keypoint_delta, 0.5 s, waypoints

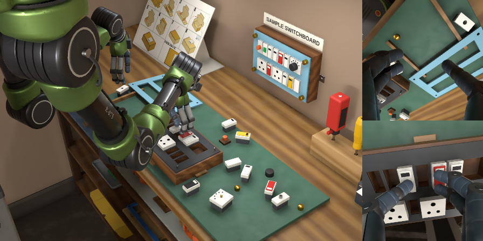R -54 917 1235, 5 100 -7, 54 -8 -84, 29, tips 0 -22 144, 12 24 146, -12 24 146. L -242 840 1436, 0 100 -1, 23 1 97, 56, tips 0 37 146, 12 -36 147, -12 -36 147. Base. Camera 1006, -3 59 81, 100 6 0

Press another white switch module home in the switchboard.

R542492499503501512496499484t500489503i500501500m500501500 L501501501501499505499499496t500500500i500499500m500500500 B500500500
